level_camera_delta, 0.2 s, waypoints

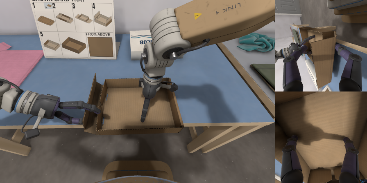R 37 420 267, -7 100 1, -23 0 -97, 126, tips 0 -75 146, 0 74 147. L -153 359 174, 81 58 3, -58 81 -2, 79, tips 0 47 146, 0 -48 147. Base. Head 0 52. Camera 1236, 0 79 62, 100 0 0

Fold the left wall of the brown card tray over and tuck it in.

R500507498499500500491t500508503i500495502 L511494515500501509486t500494500i500500500 B500500500 E503499
